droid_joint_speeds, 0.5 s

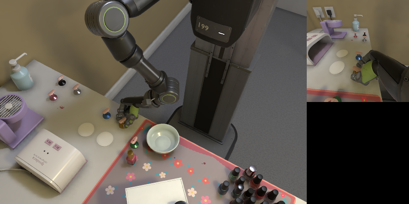R joints 91 18 29 116 50 85 59, 357 -180 27, 65 -8 -75, -25 -96 -12, 17, tips 17 27 113, 18 72 113, 7 50 70, -12 46 63, -26 44 57. Torso joints 821. Camera 754 191 876, -50 -31 -81, -52 85 0

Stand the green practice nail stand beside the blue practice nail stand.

[0.13, 0.04, 0.03, 0.23, 0.05, 0.10, 0.03, 0.80, 0.000, 0.000, 0.000, 0.000, 0.000, 0.000, 0.000, 0.000, 0.000, 0.000, 0.000, 0.000, 0.000, 0.000, 0.000, 0.000]
